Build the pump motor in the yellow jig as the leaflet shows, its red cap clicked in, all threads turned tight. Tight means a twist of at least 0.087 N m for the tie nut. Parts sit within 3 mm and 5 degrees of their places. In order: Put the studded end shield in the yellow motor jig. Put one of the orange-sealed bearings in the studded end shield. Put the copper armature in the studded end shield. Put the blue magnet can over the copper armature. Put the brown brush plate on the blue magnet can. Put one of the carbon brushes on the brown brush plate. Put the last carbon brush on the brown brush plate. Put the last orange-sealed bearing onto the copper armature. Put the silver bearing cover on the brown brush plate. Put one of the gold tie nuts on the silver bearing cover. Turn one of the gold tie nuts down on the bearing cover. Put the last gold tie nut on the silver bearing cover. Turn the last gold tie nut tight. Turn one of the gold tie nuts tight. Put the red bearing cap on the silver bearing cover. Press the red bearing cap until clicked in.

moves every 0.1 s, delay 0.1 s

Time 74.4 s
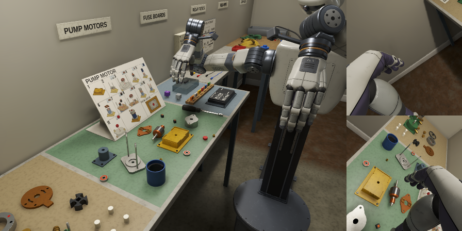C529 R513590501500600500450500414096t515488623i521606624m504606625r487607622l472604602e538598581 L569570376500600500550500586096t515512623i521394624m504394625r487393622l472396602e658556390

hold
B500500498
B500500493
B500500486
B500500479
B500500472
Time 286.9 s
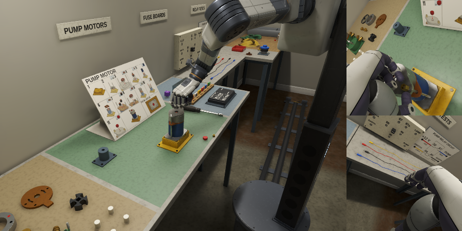C529 R677530642500600500428500569096t515488623i521606624m504606625r487607622l472604602e748538599 L507617476500600500588500548010t517471607i518435608m506457574r490460566l478461560e534521421

L500500501500505499500
L500500500500505500500i500505500
Li500505500
Lt500499500i500505500
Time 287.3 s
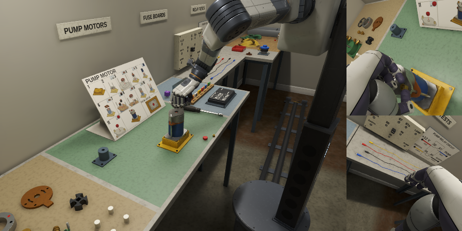C529 R677530642500600500428500569096t515488623i521606624m504606625r487607622l472604602e748538599 L507617477500600500590500543004t517467607i518439608m506457574r490460566l478461560e535521420

L500500500500501500500t500499500i500505500
L499500500500507500500t500498500i500505500
L499500500500516500500t500499499i500502499
L499500500500528500500t501493496i501507495m500500498r500500498l501500498
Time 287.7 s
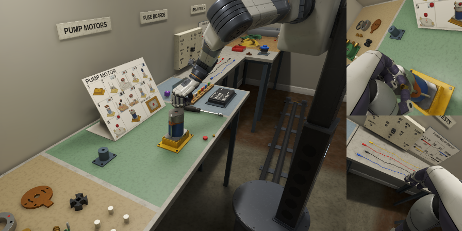C529 R677530642500600500428500569096t515488623i521606624m504606625r487607622l472604602e748538599 L507617477500600500592500538001t517466607i518444609m506457574r490460566l478461560e536521420

L499500500500537500500t502487492i503511492m500500497r500500497
L499500500500542500500t502486491i503513491m500500497l501499497
L499500501501544500500t502486492i503514491m500500497r500500497
L499500501501544500500t502485492m500500497r500500497l501500497
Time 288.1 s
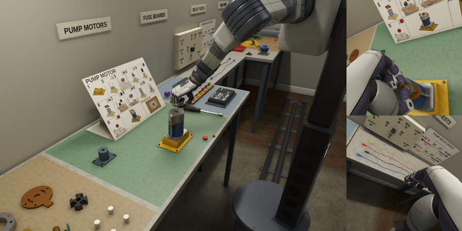C529 R677530642500600500428500569096t515488623i521606624m504606625r487607622l472604602e748538599 L507618477500600500600500492000t518465606i519444607m507457571r490460563l479461557e544519411

L499500501500544500500m500500497l500500498
L499500501500542500500m500500497r500500497l500500498
L500500501500539500500m500500497l500500498
L500500501501530500500
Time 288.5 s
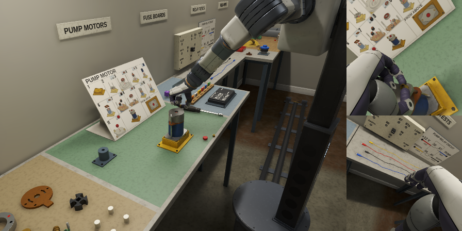C529 R677530642500600500428500569096t515488623i521606624m504606625r487607622l472604602e748538599 L506618477500600499580499440000t518465606i519444608m507457568r490460560l479460554e551515406

L500500501501520500500i503515491m500500497r500499498l500499498
L500500501500512500500
L500500501500509500500
L500500500500508500500m500499498r500499498l500499499
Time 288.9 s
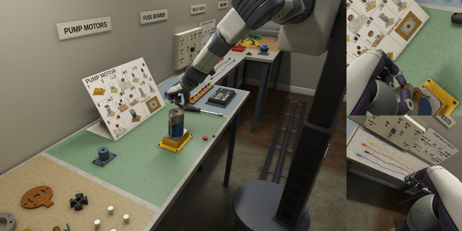C529 R677530642500600500428500569096t515488623i521606624m504606625r487607622l472604602e748538599 L506617477500600500562500422000t518465606i519444608m507457565r490459558l478459552e549511408

L500500500500508500500
L500500500500508500500
L500500500500508500500m500499499r499498499l500499499
L500500500500508500500
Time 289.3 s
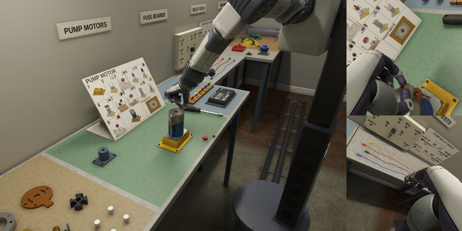C529 R677530642500600500428500569096t515488623i521606624m504606625r487607622l472604602e748538599 L506617477500600500553500415000t518465606i519444608m507456563r490458556l478459551e546508410

L499500499499508500500
L499500500499508500500
L499500500500510500500
L500500500500513500500
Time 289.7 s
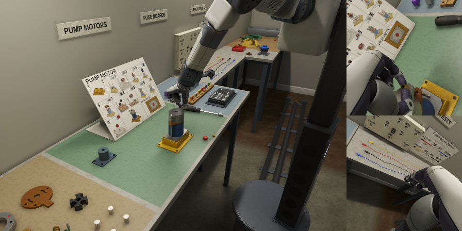C529 R677530642500600500428500569096t515488623i521606624m504606625r487607622l472604602e748538599 L506617477500600500544500410000t518465606i519444608m507455562r490457556l478458551e541502416

L500500501500516500500
L500500501500516500500
L500500501500516499500e491496512
L500500501500520499500
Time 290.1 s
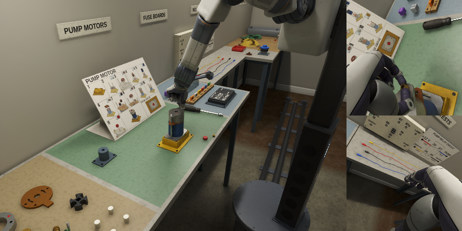C529 R677530642500600500428500569096t515488623i521606624m504606625r487607622l472604602e748538599 L506617478500600500526500403000t518465606i519445608m507455562r490457556l478458551e535498424

L500500501500529500500
L501500501500538500500
L501500501500543500500e479501532
L501500501499544500500
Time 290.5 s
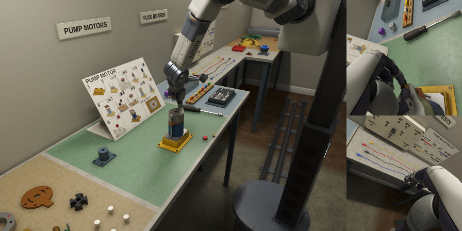C529 R677530642500600500428500569096t515488623i521606624m504606625r487607622l472604602e748538599 L506617478500600500486500401000t518465606i519444608m507455562r490457556l478458551e530498430

L501500501500544500500
L501500501500544500500
L501500500500543500500
L501501500499543500500
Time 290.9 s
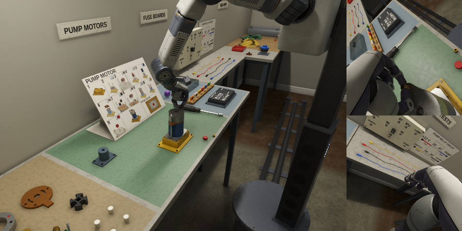C529 R677530642500600500428500569096t515488623i521606624m504606625r487607622l472604602e748538599 L507617478500600500434500425000t518465606i519444608m507455562r490457556l478458551e523499442

L501500500500543500500
L501500500500543500500
L501501500500543500500
L501501499500544500500e493496539
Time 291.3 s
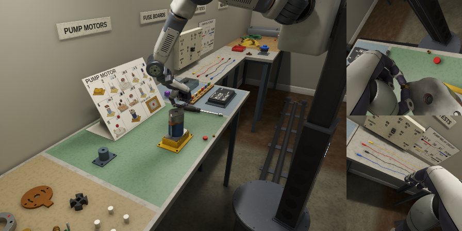C529 R677530642500600500428500569096t515488623i521606624m504606625r487607622l472604602e748538599 L507617478500600500404500472000t518465606i519444608m507455562r490457556l478458551e519500455

L501500499500544500500e495496534
L500500499500543501500e498497518
L500500498500542501500e499498511
L500500499500539501500
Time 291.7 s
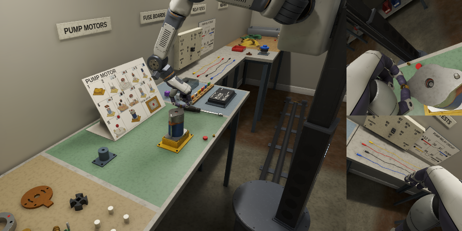C529 R677530642500600500428500569096t515488623i521606624m504606625r487607622l472604602e748538599 L508617478500600500404500528000t518465606i519444608m507455562r490457556l478458551e517499467

L500500499500531500500e500492524
L500500500500520499500
L500500500500510499500
hold
